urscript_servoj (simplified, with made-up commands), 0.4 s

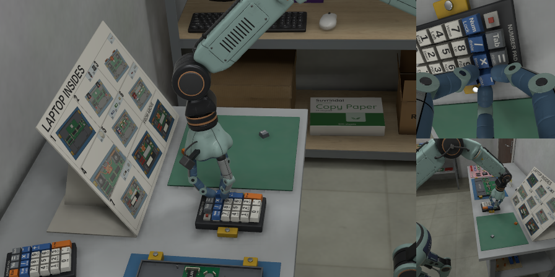R joints -14 44 81 12 54 55, 519 188 43, -15 16 -98, 66 -72 -22, 16, tips 0 -16 146, 14 7 146, -14 7 147. Torso joints 290. Base. Camera 338 1250 960, 14 -80 -59, -99 -12 -8
servoj([-0.2520, 0.7739, 1.4161, 0.2039, 0.9507, 0.9515])
rq_move(227)
set_thumb([0.000, -0.016, 0.146])
set_index([0.014, 0.007, 0.146])
set_middle([-0.014, 0.007, 0.147])
set_torso([0.290])
set_base([0.000, 0.000, 0.0000])

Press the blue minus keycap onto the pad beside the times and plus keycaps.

rq_move(216)
set_thumb([0.000, -0.020, 0.146])
set_index([0.017, 0.009, 0.146])
set_middle([-0.015, 0.009, 0.147])
